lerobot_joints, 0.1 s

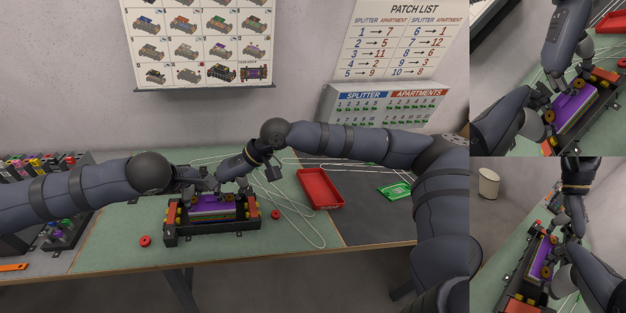R joints 87 59 -87 117 97 -55 -14, 459 -140 99, 0 0 -100, 35 94 0, 27, tips 15 26 124, 24 69 126, 6 68 125, -10 40 58, -22 41 53. L joints 88 23 -88 112 56 -74 64, 485 -40 98, 0 0 -100, -87 50 1, 28, tips 15 -25 124, 24 -68 125, 6 -68 125, -10 -40 64, -22 -40 56. Torso joints 646. Base. Head -20 39. Camera 129 -30 519, 73 -27 -62, -35 -94 0
{"right_j1.pos": 87.2, "right_j2.pos": 58.6, "right_j3.pos": -87.2, "right_j4.pos": 117.2, "right_j5.pos": 97.1, "right_j6.pos": -54.9, "right_j7.pos": -13.9, "right_grip.pos": 28, "right_thumb_x.pos": 14.8, "right_thumb_y.pos": 26.1, "right_thumb_z.pos": 123.9, "right_index_x.pos": 23.6, "right_index_y.pos": 68.6, "right_index_z.pos": 126.0, "right_middle_x.pos": 6.2, "right_middle_y.pos": 67.6, "right_middle_z.pos": 125.3, "right_ring_x.pos": -9.7, "right_ring_y.pos": 40.2, "right_ring_z.pos": 58.0, "right_little_x.pos": -22.1, "right_little_y.pos": 40.9, "right_little_z.pos": 52.8, "left_j1.pos": 88.1, "left_j2.pos": 22.7, "left_j3.pos": -88.4, "left_j4.pos": 112.4, "left_j5.pos": 56.2, "left_j6.pos": -73.7, "left_j7.pos": 63.9, "left_grip.pos": 29, "left_thumb_x.pos": 14.9, "left_thumb_y.pos": -25.0, "left_thumb_z.pos": 124.3, "left_index_x.pos": 24.1, "left_index_y.pos": -68.4, "left_index_z.pos": 124.9, "left_middle_x.pos": 6.4, "left_middle_y.pos": -68.1, "left_middle_z.pos": 124.7, "left_ring_x.pos": -9.5, "left_ring_y.pos": -40.0, "left_ring_z.pos": 63.9, "left_little_x.pos": -22.1, "left_little_y.pos": -39.9, "left_little_z.pos": 56.4, "t1.pos": 645.7, "forward.pos": 0.0, "left.pos": 0.0, "turn_left.pos": 0.0, "pan.pos": -20.4, "tilt.pos": 38.7}

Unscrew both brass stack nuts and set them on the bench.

{"right_j1.pos": 89.2, "right_j2.pos": 59.9, "right_j3.pos": -89.5, "right_j4.pos": 124.8, "right_j5.pos": 78.3, "right_j6.pos": -54.6, "right_j7.pos": 18.5, "right_grip.pos": 29, "right_thumb_x.pos": 15.0, "right_thumb_y.pos": 26.4, "right_thumb_z.pos": 124.0, "right_index_x.pos": 23.6, "right_index_y.pos": 68.7, "right_index_z.pos": 126.0, "right_middle_x.pos": 6.3, "right_middle_y.pos": 68.5, "right_middle_z.pos": 125.4, "right_ring_x.pos": -9.7, "right_ring_y.pos": 40.2, "right_ring_z.pos": 60.0, "right_little_x.pos": -22.1, "right_little_y.pos": 40.9, "right_little_z.pos": 53.8, "left_j1.pos": 89.2, "left_j2.pos": 26.8, "left_j3.pos": -89.5, "left_j4.pos": 109.5, "left_j5.pos": 67.9, "left_j6.pos": -59.6, "left_j7.pos": 38.2, "left_grip.pos": 30, "left_thumb_x.pos": 15.3, "left_thumb_y.pos": -24.8, "left_thumb_z.pos": 124.3, "left_index_x.pos": 24.2, "left_index_y.pos": -68.1, "left_index_z.pos": 124.9, "left_middle_x.pos": 6.4, "left_middle_y.pos": -69.0, "left_middle_z.pos": 124.7, "left_ring_x.pos": -9.5, "left_ring_y.pos": -39.7, "left_ring_z.pos": 65.2, "left_little_x.pos": -21.0, "left_little_y.pos": -39.6, "left_little_z.pos": 57.9, "t1.pos": 644.7, "forward.pos": -0.1, "left.pos": 0.0, "turn_left.pos": 0.0, "pan.pos": -20.4, "tilt.pos": 38.7}
